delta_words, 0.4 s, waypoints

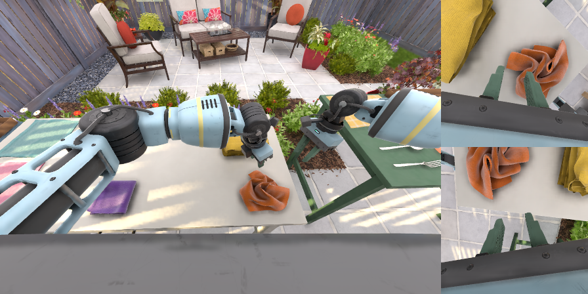R 296 443 319, -24 96 -14, -34 5 94, 36. L 134 460 306, 24 97 7, 44 -5 -90, 35. Base. Head 0 52. Camera 1362, 0 78 62, 100 0 0

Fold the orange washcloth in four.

R right 0 L left 3 down 98 near 1 B500500500 E501500
